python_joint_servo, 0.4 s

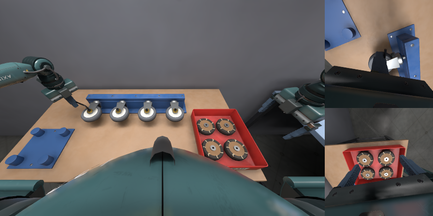R joints 99 94 -96 121 91 -92 -72, 327 -420 206, 1 0 -100, -99 -16 -1, 109. L joints 94 67 -106 82 -86 79 -109, 475 448 138, -1 -1 -100, 83 -55 0, 0. Torso joints 445. Base. Head 0 50. Camera 104 -1 549, 65 0 -76, 0 -100 0
right.servo_j([1.732, 1.632, -1.678, 2.108, 1.590, -1.614, -1.259])
right.gripper.move(0.109)
left.servo_j([1.643, 1.169, -1.849, 1.436, -1.496, 1.372, -1.904])
left.gripper.move(0.000)
torso.move(0.445)
base.move(0.000, 0.000, 0.000)
head.move(0.001, 0.871)

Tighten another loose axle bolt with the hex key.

right.servo_j([1.729, 1.625, -1.681, 2.102, 1.590, -1.612, -1.257])
left.servo_j([1.645, 1.113, -1.859, 1.374, -1.490, 1.350, -1.903])
head.move(0.003, 0.871)
